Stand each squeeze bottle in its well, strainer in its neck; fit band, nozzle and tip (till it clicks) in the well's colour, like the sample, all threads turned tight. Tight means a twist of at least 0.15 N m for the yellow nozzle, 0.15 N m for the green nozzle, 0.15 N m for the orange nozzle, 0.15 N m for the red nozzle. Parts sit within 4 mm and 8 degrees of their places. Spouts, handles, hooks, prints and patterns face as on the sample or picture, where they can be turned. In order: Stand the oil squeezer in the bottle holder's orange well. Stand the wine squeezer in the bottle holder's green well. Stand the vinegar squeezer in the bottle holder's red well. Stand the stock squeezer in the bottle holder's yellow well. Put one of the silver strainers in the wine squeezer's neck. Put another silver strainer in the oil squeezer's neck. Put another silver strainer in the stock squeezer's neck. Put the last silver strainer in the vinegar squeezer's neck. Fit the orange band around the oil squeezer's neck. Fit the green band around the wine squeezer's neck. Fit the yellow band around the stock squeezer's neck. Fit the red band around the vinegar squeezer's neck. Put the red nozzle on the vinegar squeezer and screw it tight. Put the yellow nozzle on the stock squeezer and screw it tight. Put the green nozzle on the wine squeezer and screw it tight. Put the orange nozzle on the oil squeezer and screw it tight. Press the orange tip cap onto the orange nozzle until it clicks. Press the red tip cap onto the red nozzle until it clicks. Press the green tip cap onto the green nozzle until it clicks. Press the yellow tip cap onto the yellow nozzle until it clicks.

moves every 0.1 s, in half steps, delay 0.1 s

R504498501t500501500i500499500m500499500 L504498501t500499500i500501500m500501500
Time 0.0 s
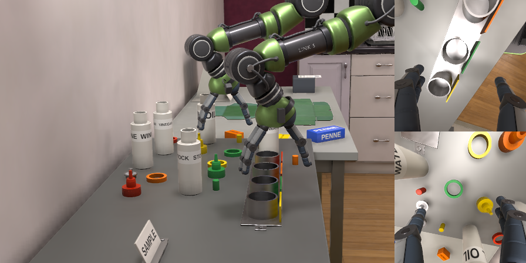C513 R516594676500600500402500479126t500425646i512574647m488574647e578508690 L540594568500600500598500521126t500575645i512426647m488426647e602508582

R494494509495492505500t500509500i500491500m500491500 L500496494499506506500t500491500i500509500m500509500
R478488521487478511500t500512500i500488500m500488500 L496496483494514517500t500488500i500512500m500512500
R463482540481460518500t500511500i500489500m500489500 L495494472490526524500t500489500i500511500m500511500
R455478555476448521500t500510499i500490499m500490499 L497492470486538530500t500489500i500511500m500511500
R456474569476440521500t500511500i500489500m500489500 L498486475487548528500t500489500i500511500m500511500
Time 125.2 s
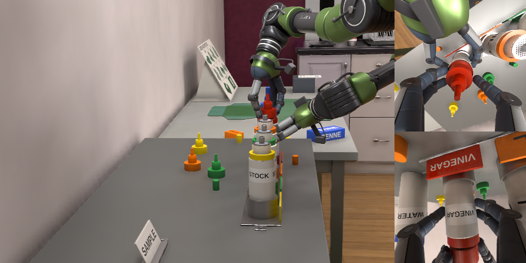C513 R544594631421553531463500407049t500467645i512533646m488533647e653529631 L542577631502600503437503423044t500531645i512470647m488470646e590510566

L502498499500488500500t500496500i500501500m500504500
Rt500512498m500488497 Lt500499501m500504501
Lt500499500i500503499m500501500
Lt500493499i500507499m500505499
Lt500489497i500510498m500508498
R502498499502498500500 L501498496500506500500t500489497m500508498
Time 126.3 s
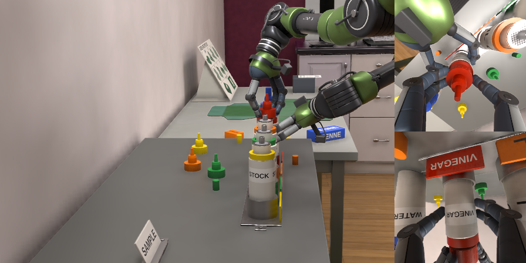C513 R544594631418553522474500403049t500466645i512532646m488533646e657528632 L542577632504600502411504455038t500528645i512472647m488473646e593515561

R503498503500466500500 L500500500500630502500i500512497
R501498502500466500500 L500500500501630502500
R501498502502466500500 L500498498501630502500
R501498502501466502500 L500498498501628502500
R501498502501468502500 L500498498501622502500t500490497i500509498m500508498
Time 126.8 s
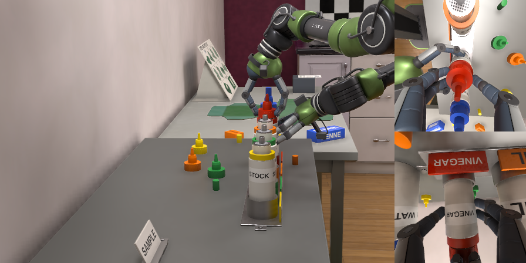C513 R544594632415553503497500400049t500466645i512532646m488533646e666525628 L542577632504600498408504540038t500528645i512473647m488473646e596522550

R504500501500478500500 L500498498501594502500t500497499i500503499m500503499
L500498498502554500500t500501500i500499500m500499500
R503498497500504500500 L500498498502492500500t500502500i500498500m500498500
R503498497500518500500 L500498498500436500500t500503500i500497500m500497500
R503498495500528502500 L501498496500398500500t500504500i500496500m500496500
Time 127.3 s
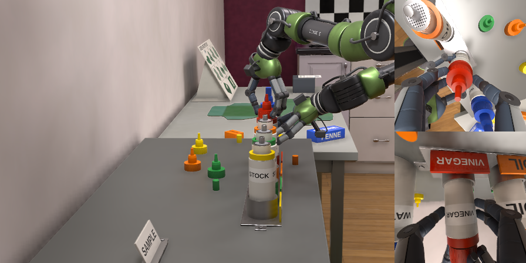C513 R544594632415553498503500400049t500466645i512532646m488533646e668525626 L542577632503600498423504563043t500530645i512470647m488471647e596523547

R501498494500532502500 L501498496500378500500t500504500i500496500m500495500
R502498492500534500500 L499498496501372502500m500497500
R502498492500534500500 L499496498501370502500
R502498492500534500500 L499498496500370502500
R500500492500532500500 L501496496500370502500t500501501
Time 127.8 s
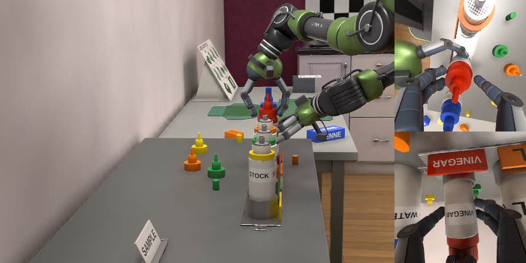C513 R544594632417553516481500402049t500466645i512532646m488533646e660527631 L542577632504600501401504485050t500534645i512467647m488467646e595518556

R500500492500532500500 L501498496500370502500
R500498492500532500500 L501496496500376502500t500496500i500504500m500504500
R501498494500524498500 L501496496500404502500t500495500i500505500m500505500
L501496496498440500500t500495500i500505500
Lt500495500i500501500m500505500
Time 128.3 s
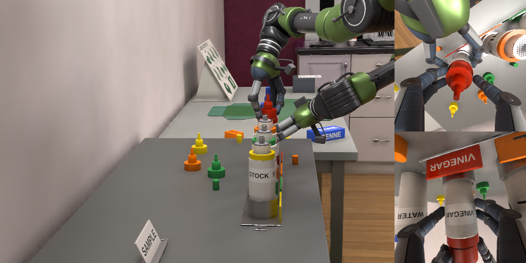C513 R544594631421553531463500407049t500466645i512532646m488533646e652529631 L542577632502600503437503423043t500530645i512470647m488471647e590510566

R502498499500500500500 L503498497500496500500t500495500m500505500
R504498499500490500500 L502498499500534500500t500499500i500501500m500501500
R504498501502480500500 L502500499500574500500t500495499i500506499m500504499
R504498501502472500500 L500500500500606500500t500490497i500510498m500508498
R503498503501468502500 L500500498500622500500t500487496i500513497m500511497
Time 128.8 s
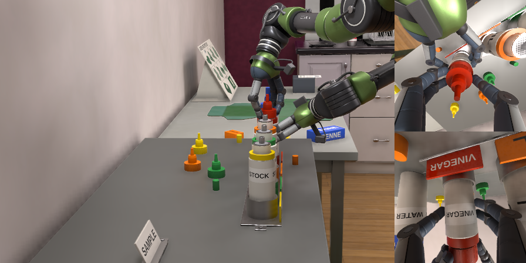C513 R544594631419553526470500405049t500466645i512532646m488533646e655528631 L542577632503600502420504441039t500528645i512471647m488472647e591512563

R503498503500466502500 L500498498500628502500
R501498502500466500500 L500498498501630502500t500487496m500511497
R501498502500466500500 L500498498501630502500i500512497
R501498502500468500500 L500498500501630502500
R503500503500468500500 L500498500501630502500
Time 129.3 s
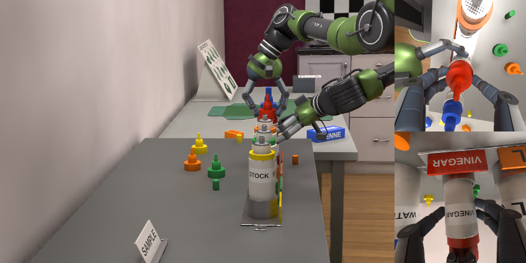C513 R544594632416553507492500400049t500466645i512532646m488533646e664526629 L542577632504600499403504523038t500527645i512472647m488473646e596521552

R501500502500468502500 L500498500501624502500t500490498i500509498m500508499
L500498498502594500500t500497499i500503499m500503499
L500498498502552500500t500501500i500499500m500499500
R502498499500500500500 L501498496502486500500t500502500i500498500m500498500
R505498497500508500500 L501498496502426500500t500503500i500497500m500496500
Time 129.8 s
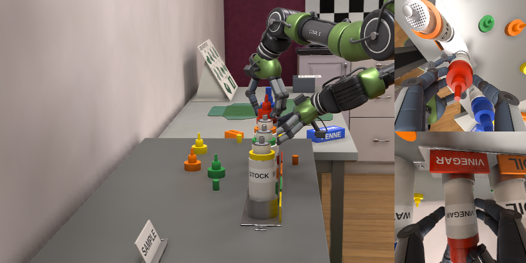C513 R544594632415553495506500400049t500466645i512532646m488533646e668525625 L542578632502600497428504570041t500529645i512470647m488471646e596523547

R505498497500512500500 L503498497502382500500t500504500i500495500m500496500
R503498497500514500500 L500498498502362500500t500505500i500497500m500496500
R501498496500514500500 L500498498502354500500i500498500m500498500
R501498496500516500500 L499496498500352502500
R501500496500516500500 L501496496500352502500
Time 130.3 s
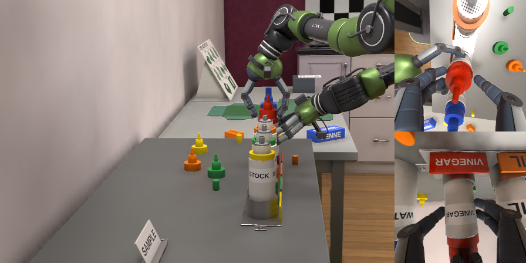C513 R544594632415553503497500400049t500466645i512532646m488533646e666525628 L542578632505600501400505491051t500534645i512467647m488467646e595519555

R501500494502516500500 L501496496500352502500
R501500494502516500500 L501496496500352502500
R501498494500514500500 L501496496500358502500t500496500i500504500m500504500
R501498496500510500500 L501496494498392501500i500505500m500505500
R501498496500506500500 L501496494498432501500t500496500i500505500
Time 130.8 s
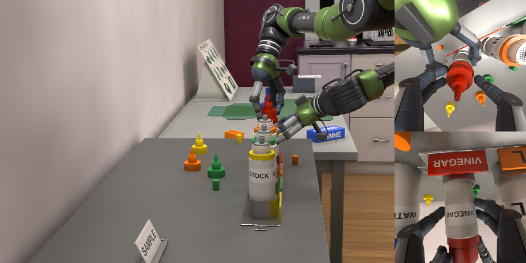C513 R544594632416553511487500401049t500466645i512532646m488533646e662526631 L542578632502600504449504414046t500532645i512469647m488469646e588508568

L501496496498468500500t500496500i500505500m500505500
L501498496t500496500i500501500m500505500
Lt500501500m500501500
Lt500496499i500504499m500503499
Lt500490498i500509498m500507498
Lt500486496i500511497m500510497
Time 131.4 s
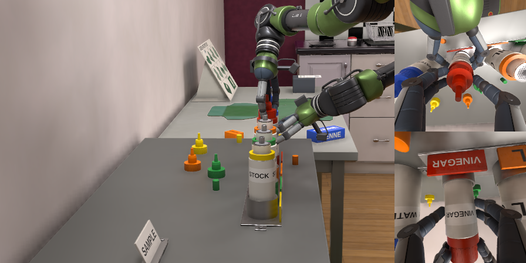C513 R544594631416553512486500401049t500466645i512532646m488533646e662526631 L542578631501600503462503408039t500528645i512472647m488472646e587505570

hold
Li500512497m500511497
L502498499500526500500t500481494i500518495m500516496
L500498498502570500500t500475491i500522493m500521494
L500498500502614500500
L500498500500642502500i500522493
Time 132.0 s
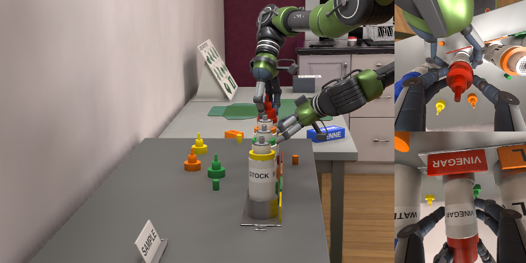C513 R544594632416553512485500401049t500466645i512532646m488533646e662526631 L542578632503600503438505421037t500527644i512473646m488474646e589509567

L500498498500654502500
L500498498500658502500
L500498498500634502500
L499498498501588504500
hold
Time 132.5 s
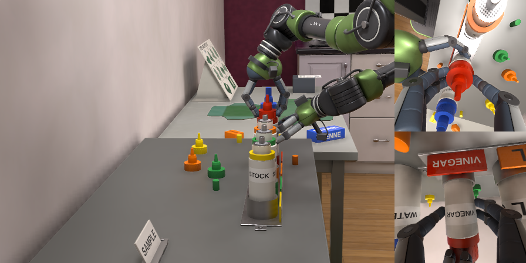C513 R544594631416553513485500401050t500466645i512533647m488533646e662526631 L542578632504600500400504498037t500527644i512472646m488475646e595518556

hold
hold
hold
hold
Rt500506499i500493499m500493499 L501498496500498500500t500479493i500519495m500515496
Rt500499500i500499500m500501500 L501498496500496500500t500482494i500517495m500513496
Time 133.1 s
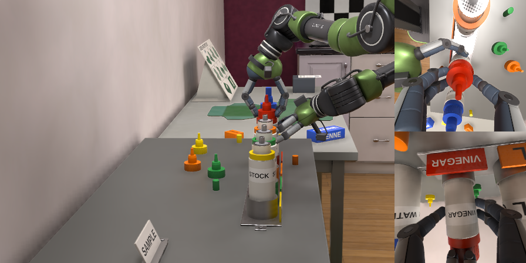C513 R544594631416553513484500401050t500467645i512534647m488534647e661527631 L542578632503600500400503509037t500527644i512472646m488475646e596520553

Rt500498500i500501500m500502500 L501498496500494500500t500484495i500516496m500511497
Rt500497500i500503500m500503500 L500498498500494500500t500485496m500510497
Rt500497500i500504500m500503500 L500498498500484500500t500486496i500515496
Rt500492501i500508500m500507500 L503498497500474500500t500491498i500510498m500506499
L503498497500474500500t500497499i500503499m500502499
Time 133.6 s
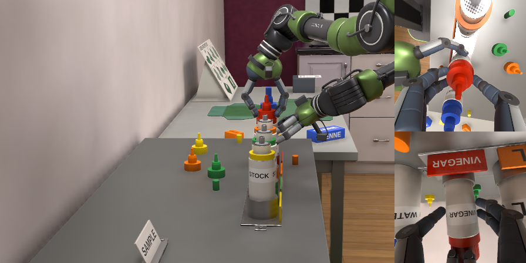C513 R544594632416553513485500401057t500463645i512537647m488538647e662526631 L541578632504600500400504503037t500528645i512472647m488475646e595519554

Rm500504500 Lt500501500i500499500m500499500
Ri500501499 Lt500502500i500498500m500498500
Rt500499500 Lt500503500i500497500m500497500
Rt500499500 Lt500503500i500496500m500496500
L501496496t500504500i500496500m500494500
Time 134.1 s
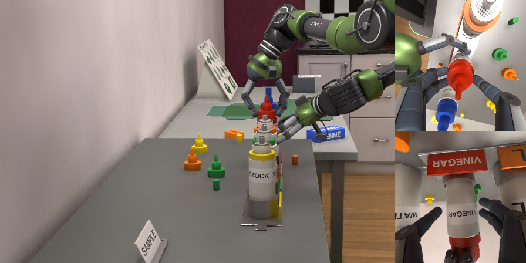C513 R544594632416553512485500401068t500457646i512542646m488543647e662526631 L541578632504600501400504493044t500531645i512469647m488472646e595519555

L503478488500498500500t500512501i500489500m500487500
R504496499 L504460474503496503500i500490500m500488500
R517482496 L510444436512488509500m500491500
R537460493 L514442396521480516500
R560424493502500499500 L520450357534468521500t500502500
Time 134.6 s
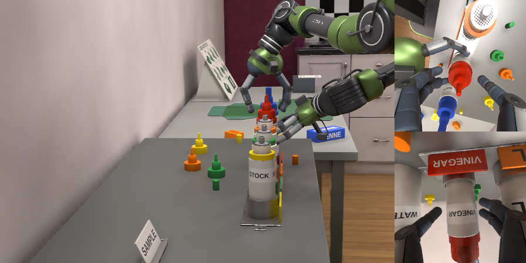C513 R545593632416553512485500401069t500456646i512542646m488543647e664526632 L542572627501600504401501490067t500543646i512458647m488459646e599523547

R573392496505500495500t500504500i500496500m500496500 L524462333543462527500
R560366509512498486500t500505500i500495500m500495500 L527478321552454532500
R530352526517496475500t500505500 L528490317557450537500
R484350547524492463500t500501500i500499501m500499500 L527506319562446539500
R444356564528488454500t500505499i500496500m500496499 L525518321564444541500
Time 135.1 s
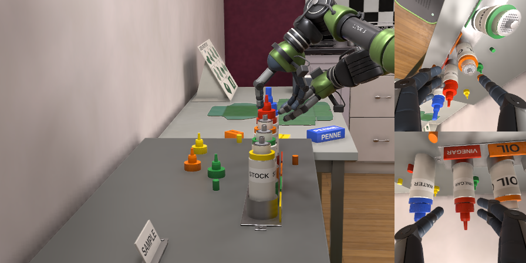C513 R555571633421559515487507401060t500461646i512538646m488538647e676520636 L546567597477592530408490462070t500544646i512458647m488458646e618532507

R412366577532480448500t500502500i500498500m500498500 L525532323566442542500
R393380588531472442500t500505499i500496499m500496499 L522546326565442543500
R378402599528464439500t500499500i500499500m500499500 L520558334561444542500
R368426607525456436500t500499500 L510568346556444541500
R362460613521450435500 L490574369548448537500
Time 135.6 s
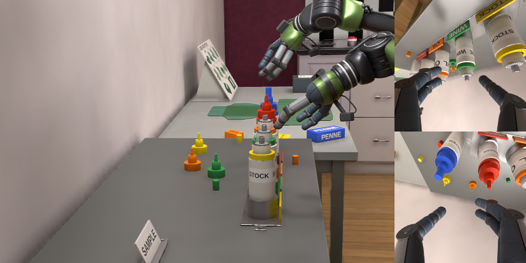C513 R537548648444581517509526404054t500464645i512535646m488535646e649530620 L550574563438563547434491426070t500544646i512458647m488458646e636522474

R359492617514446436500 L467578397539452533500
R361526617509444438500 L435578438529460526500
R367556610502442443500 L416572474520470519500
R382588600497442448500 L413558501
R398616585493446453500 L425542512505490505500
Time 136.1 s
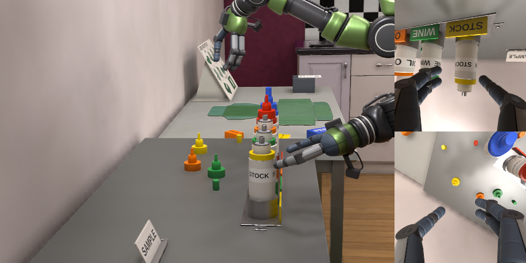C513 R510551669477597509553520418055t500463645i512536646m488536646e607528629 L540588547416539538458499409070t500544646i512458647m488458646e638525483

R422642565491450461500 L452524510
R445660544489456468500 L476512506
R469670523491468479500
R488670507495480488500
R500648498
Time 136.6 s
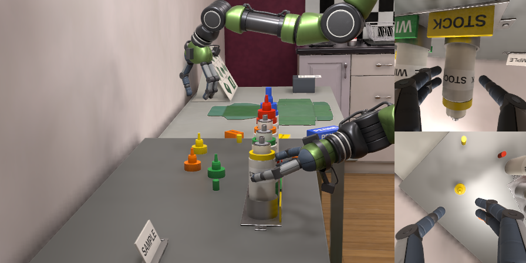C513 R496578681500600499578500437055t500463645i512535646m488536646e590520638 L532593549415537536461500408070t500544646i512458647m488458646e636527490

R505616495
R508574494
R505538495
hold
hold
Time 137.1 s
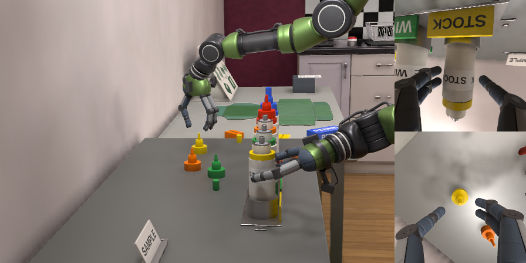C513 R496597681501600499579498439055t500463645i512535646m488536646e587519639 L532593549415537536461500408070t500544646i512458647m488458646e636527490

hold
hold
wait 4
R502498500 L504498501
hold
hold
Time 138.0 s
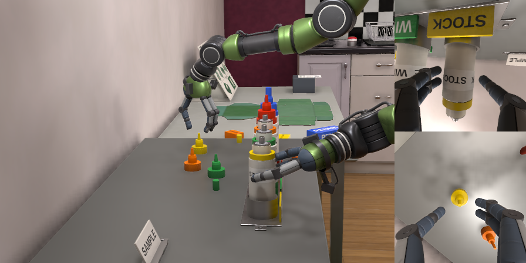C513 R497597681501600499579499439055t500463645i512535646m488536646e588519639 L532593549415537536461500408070t500544646i512458647m488458646e636527490

hold
R500524500
R500548502
R500570502
R500576502t500503500i500498500m500497500
R500566500500500500500t500504500i500497500
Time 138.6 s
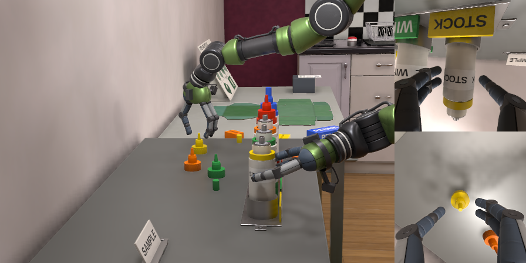C513 R496605681501600499579498439055t500463645i512535646m488536646e583516641 L532592549415537536461500408070t500544646i512458647m488458646e636527490

R502552499t500503500i500497500
R502532499t500505500i500495500m500495500 L502500499
Ri500495500m500495500
Rt500505500i500495500m500495500
Rt500504500i500495500m500495500
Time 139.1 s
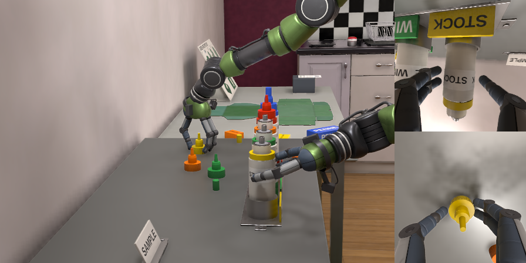C513 R496613681502600499579498439043t500469645i512530647m488530647e577511643 L532593549415537536461500408070t500544646i512458647m488458646e636527490

R502498499t500499500i500495500m500495500
R503496497t500503500i500498500m500498500
R504484483500498500500t500509498i500495499m500495499
R509468463500496500500t500515496i500493498m500493498
R521450427500490500500i500491497m500491497
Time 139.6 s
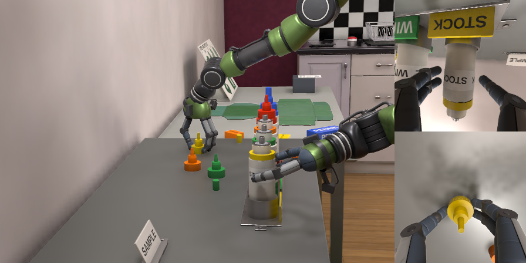C513 R496612679502600499580498440039t500471645i512528647m488528647e580514641 L532593549415537536461500408070t500544646i512458647m488458646e636527490

R530434392500484500500t500513496i500489497m500489497
R536428365500478500500t500512497
R540426349500474500500
R542426344498472500500
R542428342499472498500
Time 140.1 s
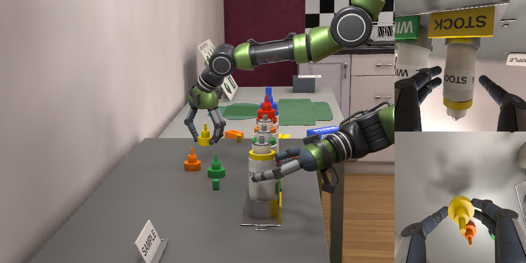C513 R503599655501600500587499451038t500472645i512528646m488528646e600526628 L532593549415537536461500408070t500544646i512458647m488458646e636527490

R540428341499470498500
R540430343499470498500
R542430342498468500500
R542430342498468500500
R542430342498466500500
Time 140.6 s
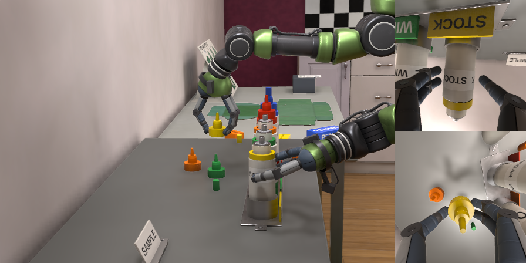C513 R510585625502600500595498470038t500472645i512528646m488528646e613530621 L532593549415537536461500408070t500544646i512458647m488458646e636527490

R540430343499464498500
R540430343499464498500
R538428343499464498500
R540430341499464498500
R540430341498464500500
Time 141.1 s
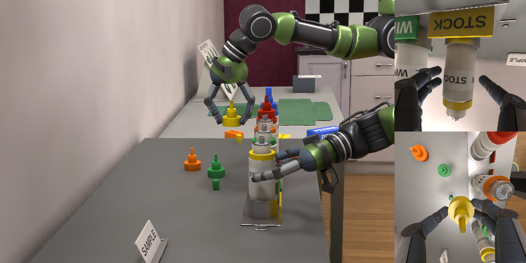C513 R518572595503600501600497493038t500472645i512528646m488528646e616530616 L532593549415537536461500408070t500544646i512458647m488458646e636527490

R540430341498462500500
R540430341498462500500
R540436341499462498500
R542450344500464498500
R537480361500470498500
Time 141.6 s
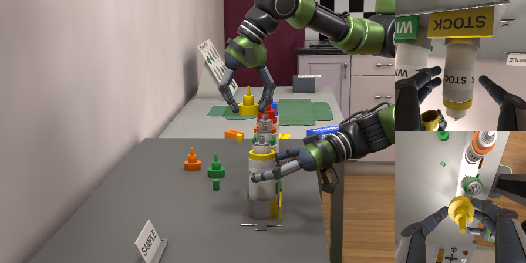C513 R526559564503600501598497518038t500472645i512528646m488528646e612529609 L532593549415537536461500408070t500544646i512458647m488458646e636527490

R532512384498474500500
R524540422
R515550456498490500500
R509542482
hold
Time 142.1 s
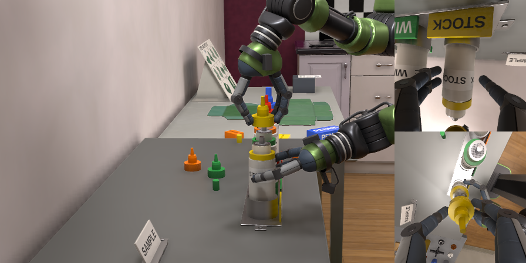C513 R530565548503600502595496529038t500472645i512528646m488528646e611528605 L532593548415537536461500408070t500544646i512458647m488458646e636527490

hold
hold
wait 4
R501498502
hold
hold
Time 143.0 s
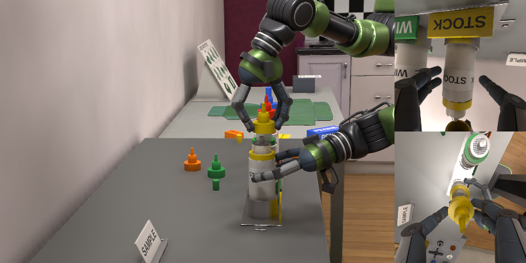C513 R530566548503600501595496530038t500472645i512528646m488528646e611528605 L532593549415537536461500408070t500544646i512458647m488458646e636527490

R501508511
R499518518
R499530518
R499534512
R500530506
R501524502
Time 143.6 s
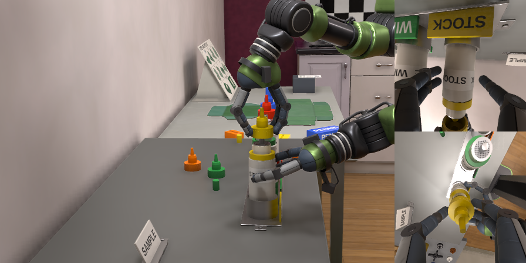C513 R530571550504600501595496530038t500472645i512528646m488528646e612529606 L532593549415537536461500408070t500544646i512458647m488458646e636527490

R501524502
R504526501
R504520501
R504512501
hold
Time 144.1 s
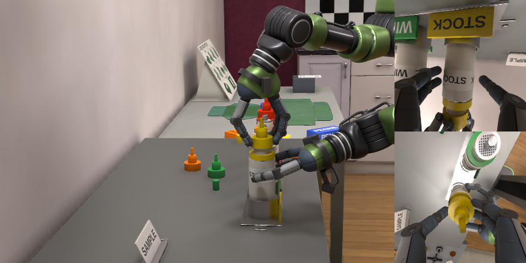C513 R530575550503600501595496530038t500472645i512528646m488528646e613529607 L532593549415537536461500408070t500544646i512458647m488458646e636527490

hold
R501502502500520500500 L500500502t500496500i500504500m500504500
R501502502500542500500 Lt500495500i500505500m500505500
R501502502500574500500 Li500505500m500505500
R503502503500598500500 Lt500495500i500505500m500505500
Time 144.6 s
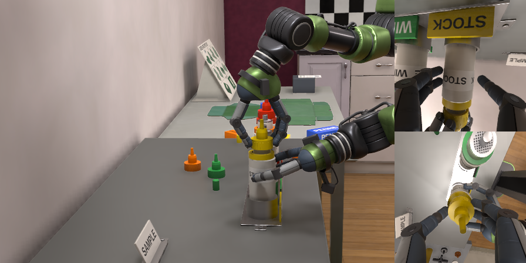C513 R530576550504600501599496513038t500472645i512527646m488528646e612529605 L532593549415537536461500408062t500540646i512461647m488462646e635527490

R503502503500616502500 Lt500495500i500505500m500505500
R503502503501624502500 Lt500495500i500501500m500500501
R503502503501628502500 Lt500495500m500499500
R503502503502630500500 Lt500495500
R503502503502630500500 Lt500495500
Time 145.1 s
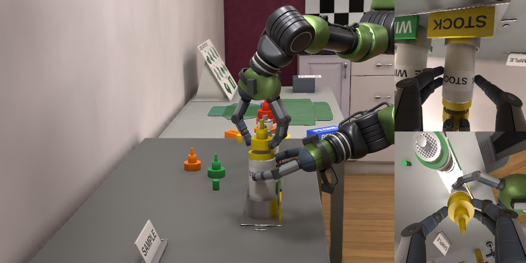C513 R530576550503600497578496438038t500472645i512527646m488528646e607526598 L532593549415537536461500408054t500533646i512463647m488462647e635527490

R503502503502624500500t500509498i500492498m500491498 Lt500498500i500502500m500502500
R503502503502594500500t500503500i500497500m500497500 Lt500494498i500507499m500506499
R503502503502554500500t500499500i500501500m500501500 L501498502t500489497i500511499m500510499
R501500502500484498500t500498500i500502500m500502500 L501498502500504500500t500487496i500512498m500511498
R501500502500422498500t500497500i500503500m500503500 L502498500500506500500t500487497i500512498m500511499
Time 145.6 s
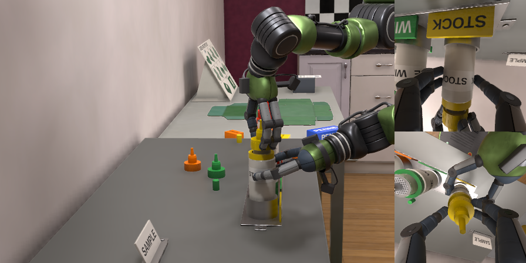C513 R530576551501600497536497407042t500470645i512529647m488529647e600522593 L531593549415537537460500408051t500531645i512464647m488463646e636527490

R500498502500376500500t500497500i500504500m500504500 L502498500500508500500
R502496500500354500500i500503500 L504498501500510500500i500512498
R502496500500348502500t500498500 L502498500500510500500
R500496500500346502500t500498500 L502498500500510500500
R500498500500346502500i500501500 L502500500500510500500
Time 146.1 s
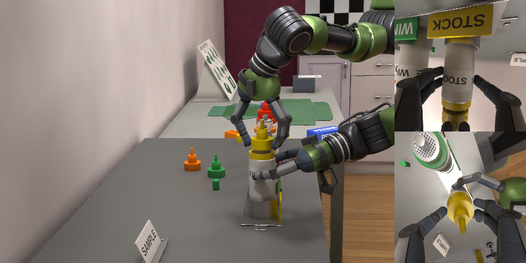C513 R530576550505600499596495471049t500467645i512533646m488533647e609527602 L531593549417537542455500411050t500531645i512464647m488463647e638527490

R498496500499352504500t500504501i500496500m500496500 L502500500500508500500
R498496500499388504500i500495500m500495500
R500496502499430504500m500495500
R500498502499466504500t500505500i500495500m500495500 L502498500500502500500
R501498502500494502500t500506500i500501500m500499500
